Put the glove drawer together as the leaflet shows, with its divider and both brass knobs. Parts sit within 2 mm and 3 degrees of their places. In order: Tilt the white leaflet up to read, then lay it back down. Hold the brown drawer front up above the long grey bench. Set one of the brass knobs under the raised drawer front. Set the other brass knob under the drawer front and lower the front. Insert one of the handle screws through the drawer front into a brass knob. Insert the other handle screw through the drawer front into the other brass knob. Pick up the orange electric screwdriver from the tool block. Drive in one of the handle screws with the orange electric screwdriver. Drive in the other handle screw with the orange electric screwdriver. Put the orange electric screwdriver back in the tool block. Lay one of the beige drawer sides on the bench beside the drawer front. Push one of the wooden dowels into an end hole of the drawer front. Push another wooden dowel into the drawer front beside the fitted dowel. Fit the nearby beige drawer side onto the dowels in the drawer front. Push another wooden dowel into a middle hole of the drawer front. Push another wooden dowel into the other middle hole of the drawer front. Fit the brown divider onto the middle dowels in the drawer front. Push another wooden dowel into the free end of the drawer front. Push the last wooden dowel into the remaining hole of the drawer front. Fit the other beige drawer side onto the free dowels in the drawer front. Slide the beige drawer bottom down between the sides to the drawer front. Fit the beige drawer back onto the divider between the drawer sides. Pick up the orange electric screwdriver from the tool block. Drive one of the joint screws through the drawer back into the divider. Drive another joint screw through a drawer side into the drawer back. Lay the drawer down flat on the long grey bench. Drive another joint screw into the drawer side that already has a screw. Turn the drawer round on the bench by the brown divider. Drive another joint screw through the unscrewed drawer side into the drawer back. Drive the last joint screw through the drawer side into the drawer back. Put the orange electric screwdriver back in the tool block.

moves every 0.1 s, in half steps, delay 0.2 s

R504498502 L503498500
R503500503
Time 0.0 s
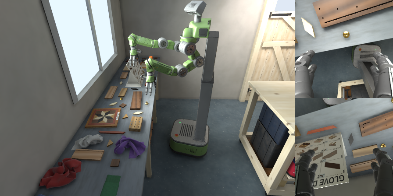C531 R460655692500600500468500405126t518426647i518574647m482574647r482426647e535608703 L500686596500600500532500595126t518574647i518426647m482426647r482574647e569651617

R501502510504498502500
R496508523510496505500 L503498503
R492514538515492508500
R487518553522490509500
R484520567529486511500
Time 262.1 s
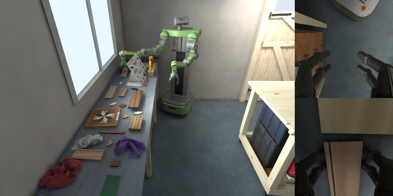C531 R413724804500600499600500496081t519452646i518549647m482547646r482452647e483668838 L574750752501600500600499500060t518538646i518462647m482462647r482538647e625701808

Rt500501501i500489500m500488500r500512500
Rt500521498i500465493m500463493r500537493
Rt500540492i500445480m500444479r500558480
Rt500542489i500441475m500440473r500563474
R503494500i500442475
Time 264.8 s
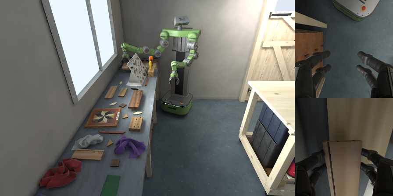C531 R417706836500600499600500496073t519454647i518542646m482543646r482454646e489665855 L574750752501600500600499500060t518538646i518462647m482462647r482538647e625701808

R513460584
R511468564
R507482537
hold
hold
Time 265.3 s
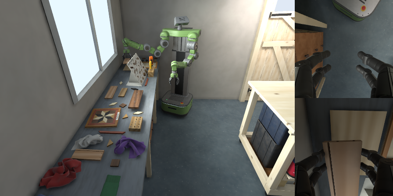C531 R419696859500600499600500496073t519454647i518542646m482543646r482454646e492659866 L574749752501600500600499500060t518538646i518462647m482462647r482538647e625701808

R503496500
hold
hold
hold
R501496501
hold
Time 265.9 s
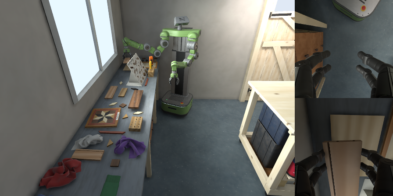C531 R419695861500600499600500496073t519454647i518542646m482543646r482454646e492658867 L574750752501600500600499500060t518538646i518462647m482462647r482538647e625701808

hold
hold
R504494502 L501496501
R504486502 L501488501
R503474500e497484500 L503478500e500478500
R503462500e497472500 L504466502e500464500
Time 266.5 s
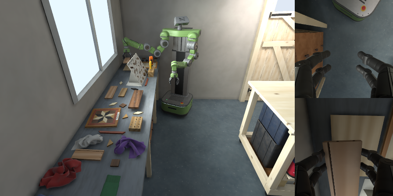C531 R419695861500600499600500496073t519454647i518542646m482543646r482454646e492658867 L574749752501600500600499500060t518538646i518462647m482462647r482538647e625701808

R503454500e497460500 L504456502e499456499
R504448502e497452500 L501448501e499454499
R504444502e499448499 L503446500e497450497
R503446500e499450499 L503448500e499450499
R503450500e499454499 L503454500e499454499
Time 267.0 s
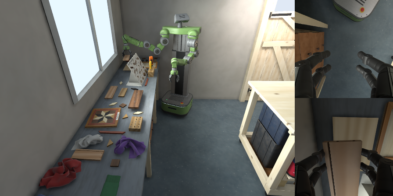C531 R419684861500600499600500496073t519454647i518542646m482543646r482454646e492649867 L574738752501600500600499500060t518538646i518462647m482462647r482538647e625692808

R503452500e499456499 L501456501e499456499
R503452500e500456500 L501456501e499456499
R504452502e500456500 L504454502e499456499
R504456502e500458500 L504458502e499458499
R504456502e497458500 L503458500e499458499
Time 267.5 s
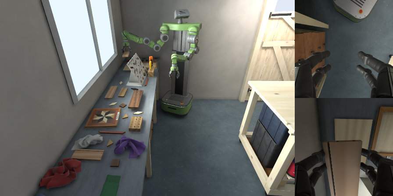C531 R419672861500600499600500496073t519454647i518542646m482543646r482454646e492637867 L574726752501600500600499500060t518538646i518462647m482462647r482538647e625680808

R503454500e497458500 L503456500e499456499
R501452501e497456500 L503454500e499456499
R503454500e499456499 L501456501e499456499
R504452502e500456500 L501456501e499456499
R504452502e500456500 L503456500e499456499
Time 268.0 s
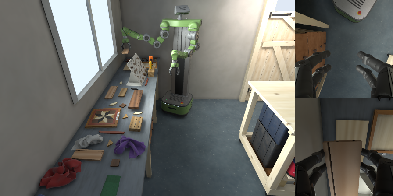C531 R419661861500600499600500496073t519454647i518542646m482543646r482454646e492626867 L574715752501600500600499500060t518538646i518462647m482462647r482538647e625669808

R504454502e499458499 L504458502e499458499
R504458502e499462499 L504460502e499460499
R503458500e499462499 L503460500e499460499
R503462500e499464499 L503464500e499462499
R503470500e500472500 L501472501e499466501
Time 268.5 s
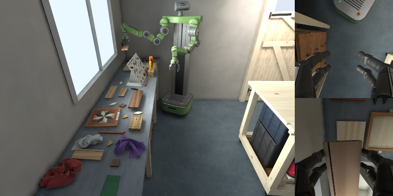C531 R419650861500600499600500496073t519454647i518542646m482543646r482454646e492614867 L574704752501600500600499500060t518538646i518462647m482462647r482538647e625658808

R504482502e500484500 L503484503e499480501
hold
L503498500
hold
hold
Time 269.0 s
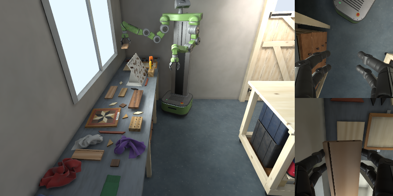C531 R419645861500600499600500496073t519454647i518542646m482543646r482454646e492609867 L574700752501600500600499500060t518538646i518462647m482462647r482538647e625651808

hold
L515488478
L526476451
L533464425
L540458411
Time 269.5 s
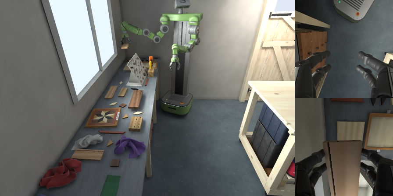C531 R419645861500600499600500496073t519454647i518542646m482543646r482454646e492609867 L575698749501600500600499500060t518538646i518462647m482462647r482538647e625651807

L542456408
L541458418
L533464436
L524474455
L513486476
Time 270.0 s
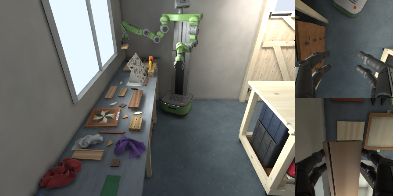C531 R419645860500600499600500496073t519454647i518542646m482543646r482454646e492609867 L585688727501600501600499500060t518538646i518462647m482462647r482538647e622644793

hold
hold
hold
hold
hold
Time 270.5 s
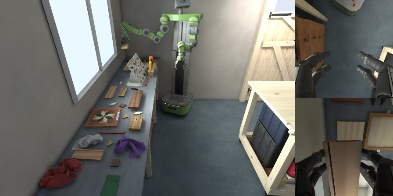C531 R419645861500600499600500496073t519454647i518542646m482543646r482454646e492609867 L587686723501600500600499500060t518538646i518462647m482462647r482538647e622642789

B501503497
B504507493
B507513487
B510519481
B512525476
B515530471
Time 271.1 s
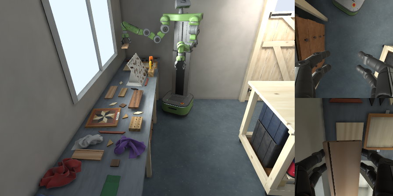C531 R421645863500600499600500493073t519454647i518542646m482543646r482454646e493608866 L585686720501600500600499497060t518538646i518462647m482462647r482538647e622642786

B518535466
B521540461
B524544457
B526548452
B528551448
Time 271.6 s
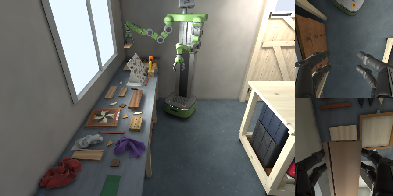C531 R433645868500600499598500481073t519454647i518542646m482543646r482454646e504608864 L579686707501600500599499486060t518538646i518462647m482462647r482538647e623642769

B530555445
B532558443
B534561440
B535562437
B537564435
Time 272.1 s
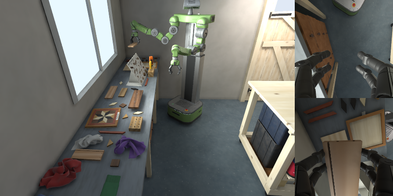C531 R453645874500600499593500463073t519454647i518542646m482543646r482454646e522608856 L565686688501600500594499467060t518538646i518462647m482462647r482538647e620642741

B538566434
B538567433
B538567433
B538567433
B538566433
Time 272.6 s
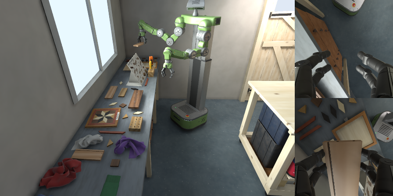C531 R478645876500600499581500442073t519454647i518542646m482543646r482454646e540609843 L543686669501600500584499445060t518538646i518462647m482462647r482538647e609642708

B537565433
B536564435
B535563438
B534560440
B532557443
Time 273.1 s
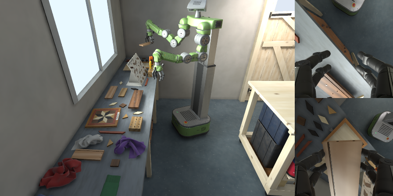C531 R503645872499600499565500424073t519454647i518542646m482543646r482454646e556609825 L517686655501600500568499427060t518538646i518462647m482462647r482538647e591642677

B530554445
B527551449
B525547453
B523543457
B521539461
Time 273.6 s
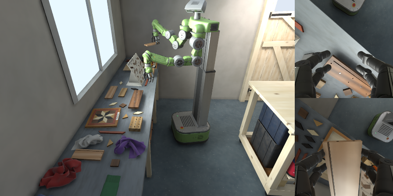C531 R523645863499600499549500413073t519454647i518542646m482543646r482454646e566609807 L493686649501600500552499415060t518538646i518462647m482462647r482538647e570642655

B518534466
B515529472
B512524477
B509519482
B507513487
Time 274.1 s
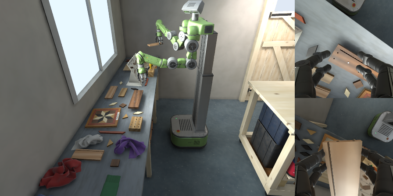C531 R534645856499600499537500407073t519454647i518542646m482543646r482454646e570609794 L478686647501600500541499409060t518538646i518462647m482462647r482538647e553642644

B504507493
hold
hold
hold
L503498497
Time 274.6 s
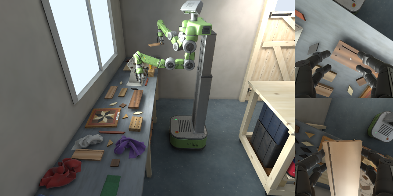C531 R537645855499600499534500406073t519454647i518542646m482543646r482454646e571609790 L474686647501600499538499408060t518538646i518462647m482462647r482538647e548642640

hold
hold
hold
hold
hold
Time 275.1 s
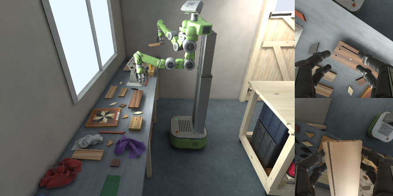C531 R537645855499600499534500406073t519454647i518542646m482543646r482454646e571608790 L474686647501600499538499408060t518538646i518462647m482462647r482538647e548642640

R477504481503492497500
R445510461504482493500
R416518439505472490500
R402520428506466489500
R398524415507464487500
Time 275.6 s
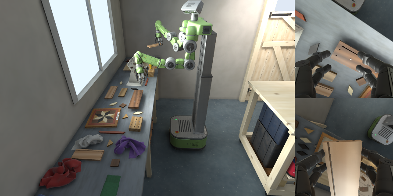C531 R530647850503600501542500409073t519454647i518542646m482543646r482454646e567610788 L474686648500600499538499408060t518538646i518462647m482462647r482538647e548642640

R404522406506464486500
R413522398506464486500
R420520391506464489500
R429522383505466490500
R436522379505466490500
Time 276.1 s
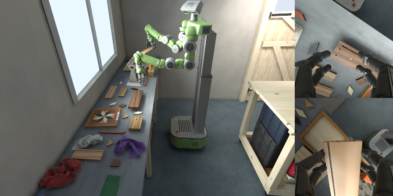C531 R504654827514599510569498427073t519454647i518542646m482543646r482454646e553616775 L474686647501600499538499408060t518538646i518462647m482462647r482538647e548642640

R443524375503468492500
R450524374503470494500
R459528371500474497500
R466530370499476499500
R473534372494478500500e497528445 Le497498500
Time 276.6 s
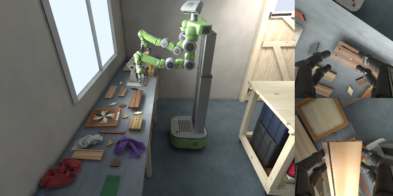C531 R489661796517597519587495450073t519454647i518542646m482543646r482454646e547621758 L474686647501600499538499408060t518538646i518462647m482462647r482538647e548642640

R479536372491480503500e502524446
R483540374491482505500e507520452
R486542374490486507500e511524454 Le497498500
R491548374488488508500
R495548375486490508500
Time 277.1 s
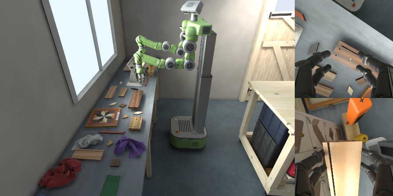C531 R482671763512598518594495467073t519454647i518542646m482543646r482454646e548627743 L474686647501600499538499408060t518538646i518462647m482462647r482538647e548641640

R501550376486490508500
R507552376484492507500
R514554377484494507500
R519556378484494507500
R526556379486494505500
